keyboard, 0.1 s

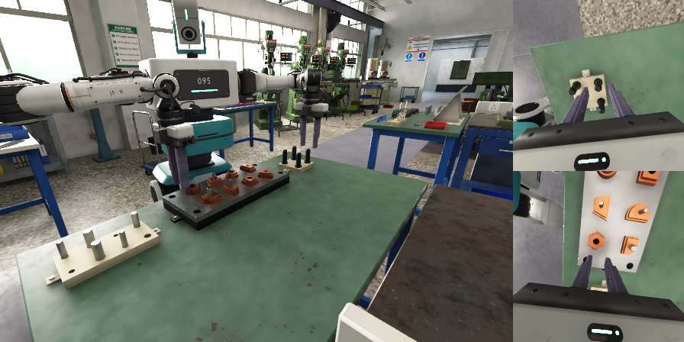R -223 273 630, 1 100 0, 73 0 -68, 30. L 215 264 986, 0 100 0, 73 0 -68, 48. Base. Camera 1184, -1 36 93, 100 2 0

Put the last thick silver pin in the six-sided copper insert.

R> a19 s25
